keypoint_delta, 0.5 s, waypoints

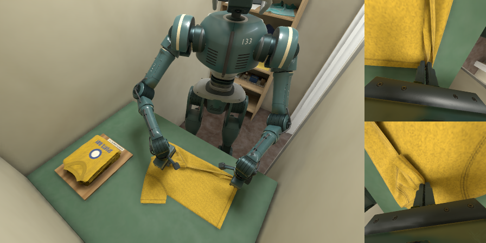R -44 825 481, 12 97 19, -53 22 -81, 2. L 281 827 393, 10 98 17, 54 -20 82, 5. Base. Camera 1633, 2 73 68, 100 -3 0

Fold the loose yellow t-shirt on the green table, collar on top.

R506499512487507481470502455 L505499509491507483476502461 B500500500
